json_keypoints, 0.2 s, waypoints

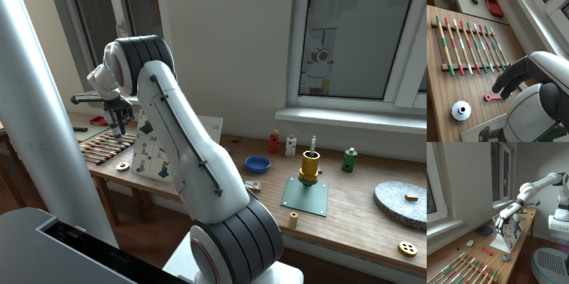R 444 696 992, 0 -2 -100, 71 71 -1, 74, tips 21 19 176, 33 114 178, 9 114 178, -14 57 94, -30 56 85. Base. Camera -169 -95 1397, 78 42 -46, 44 -90 -7
{"arm": {"points": [443.9, 697.8, 1111.7, 410.6, 662.8, 992.2, 477.0, 729.0, 991.1], "thumb": [21.4, 18.9, 176.3], "index": [33.5, 113.9, 177.9], "middle": [9.0, 113.9, 178.0], "ring": [-14.0, 56.9, 94.1], "little": [-30.2, 55.9, 84.7]}, "base": [0.0, 0.0, 0.000]}

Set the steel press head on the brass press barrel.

{"arm": {"points": [447.3, 721.9, 1066.0, 418.1, 685.1, 946.0, 476.0, 759.0, 946.0], "thumb": [21.4, 18.8, 176.3], "ring": [-14.0, 56.9, 94.2], "little": [-30.3, 56.2, 83.9]}}
